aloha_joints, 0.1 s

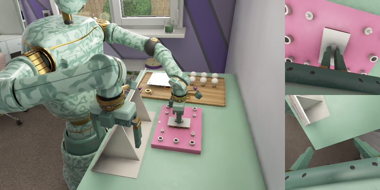R joints 120 61 -100 94 -120 120 -100, 509 -369 282, 0 1 -100, 100 3 0, 110. L joints 88 4 -94 56 -128 95 33, 586 32 54, 1 2 -100, 16 -99 -2, 11. Torso joints 274. Base. Camera 767 -731 700, -36 76 -54, 92 39 -7
[1.528, 0.071, -1.640, 0.972, -2.236, 1.663, 0.582, 0.10, 2.096, 1.061, -1.737, 1.633, -2.101, 2.089, -1.742, 1.00, 0.274, 0.000, 0.000, 0.000]

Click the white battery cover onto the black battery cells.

[1.510, 0.056, -1.648, 0.947, -2.246, 1.644, 0.587, 0.00, 2.097, 1.060, -1.737, 1.634, -2.101, 2.089, -1.742, 1.00, 0.274, 0.000, 0.000, 0.000]
